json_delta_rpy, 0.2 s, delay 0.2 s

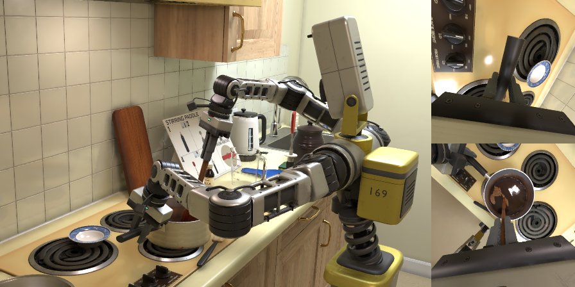R 415 160 270, 17 19 -97, 87 -50 5, 9. L 466 402 93, 41 4 -91, 91 3 42, 23. Base. Camera -375 1341 673, 52 -81 -25, -83 -55 4

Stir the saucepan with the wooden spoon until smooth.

{"right": {"position": {"x": 0.2, "y": -0.9, "z": -18.2}, "grip": 0.00}, "left": {"grip": 0.16}}
